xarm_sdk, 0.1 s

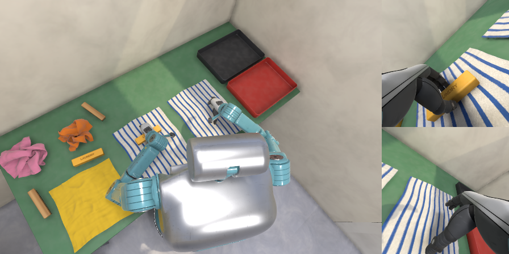R 449 -148 937, 0 0 -100, 100 0 0, 96, tips 15 -12 123, 21 106 124, 4 106 125. L 417 198 828, 8 3 -100, -89 -45 -9, 32, tips 15 -21 124, 21 -68 126, 4 -69 125. Base. Camera -17 192 1939, 36 -19 -91, -19 -97 13
right.set_servo_cartesian([448.8, -148.5, 937.5, -179.8, 0.0, 90.0])
right.set_gripper_position(850)
right.move_thumb(15.0, -12.0, 123.1)
right.move_index(21.2, 105.6, 124.3)
right.move_middle(4.0, 106.3, 125.3)
left.set_servo_cartesian([417.3, 197.6, 828.3, -175.1, -0.4, -62.9])
left.set_gripper_position(284)
left.move_thumb(15.2, -21.3, 124.3)
left.move_index(20.9, -67.9, 126.0)
left.move_middle(3.8, -68.8, 125.4)
base.move(0.0, 0.0, 0.0)

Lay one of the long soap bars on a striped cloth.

left.set_servo_cartesian([417.2, 197.5, 829.0, -175.1, -0.4, -62.9])
left.set_gripper_position(162)
left.move_thumb(14.2, -21.3, 124.3)
left.move_index(20.9, -66.9, 126.0)
left.move_middle(3.8, -67.8, 125.4)
